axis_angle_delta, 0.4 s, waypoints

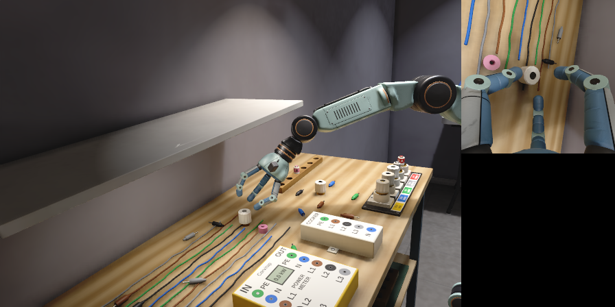R 639 501 81, 43 55 -71, 90 -27 34, 53, tips 0 -34 146, 30 17 146, -30 18 146. Base. Camera 100 1254 514, 59 -75 -30, -80 -60 -9

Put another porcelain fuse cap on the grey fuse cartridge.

position: 1.5 1.8 -2.6; rotation: 0.50 -0.86 0.08 1.4; gripper: 5.3; thumb: 0.0 0.0 0.0; index: 0.0 0.0 0.0; middle: 0.1 0.0 0.0
base: 0.0 0.0 0.0
